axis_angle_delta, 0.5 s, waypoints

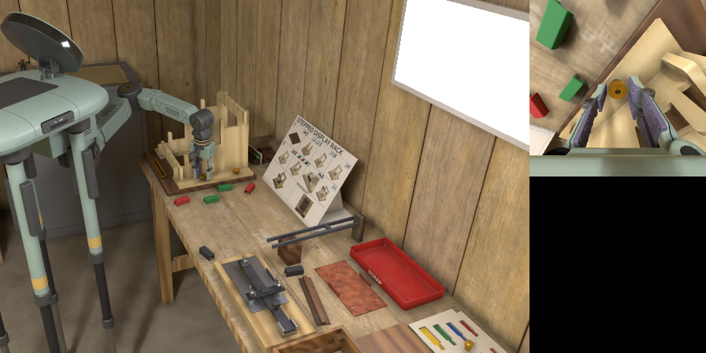R 553 -304 61, 12 7 -99, -1 100 7, 35. Base. Camera -982 -1281 1051, 80 37 -48, 44 -90 4

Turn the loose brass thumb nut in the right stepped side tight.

position: 0.0 0.0 0.0; rotation: -0.12 -0.07 0.99 63.7
base: 0.0 0.0 0.0
